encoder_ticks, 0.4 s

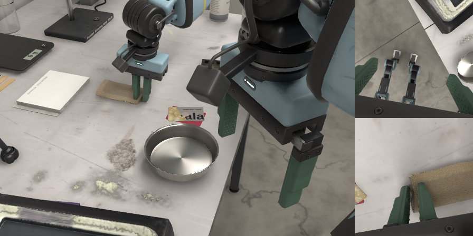R joints 112 93 -93 113 -98 80 -25, 384 -523 18, 6 -7 -100, 72 -69 9, 14. L joints 144 8 -87 88 116 -97 82, 431 -26 264, 0 0 -100, 0 -100 0, 110. Torso joints 400. Camera 647 211 567, -35 -70 -63, -90 44 1
3324,3109,986,3336,933,2961,1763,14,3686,2141,1054,3049,3371,946,2982,110,400

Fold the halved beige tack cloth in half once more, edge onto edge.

3319,3032,999,3150,1108,3058,1636,5,3686,2141,1054,3048,3371,946,2982,110,400
